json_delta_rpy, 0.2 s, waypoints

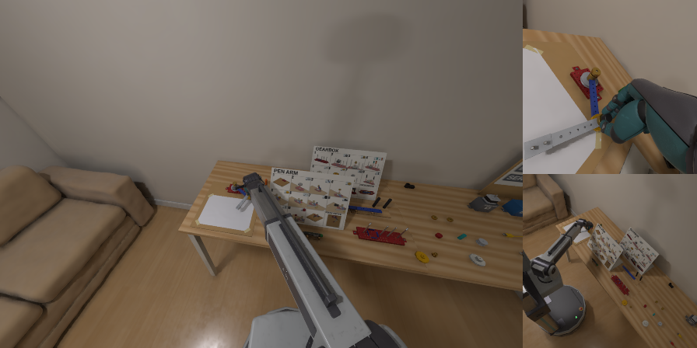R 700 372 87, 0 0 -100, 94 33 0, 9, tips 15 33 122, 23 56 122, 6 58 123, -8 28 65, -17 30 57. Base. Camera 36 185 872, 72 11 -68, 16 -99 0

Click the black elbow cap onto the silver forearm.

{"arm": {"position": {"x": -0.4, "y": -1.1, "z": -3.1}, "rotation": {"roll": -0.2, "pitch": 0.1, "yaw": -0.4}, "grip": 0.00, "thumb": {"thumb_x": 1.8, "thumb_y": 16.9, "thumb_z": -6.0}, "index": {"index_x": -1.5, "index_y": -7.4, "index_z": -1.9}, "middle": {"middle_x": -0.4, "middle_y": -9.5, "middle_z": -4.0}, "ring": {"ring_x": -0.2, "ring_y": 0.0, "ring_z": -1.1}, "little": {"little_x": 0.8, "little_y": 0.1, "little_z": 1.1}}, "base": {"forward": -0.2, "left": -0.5, "turn_left": 0.0}}
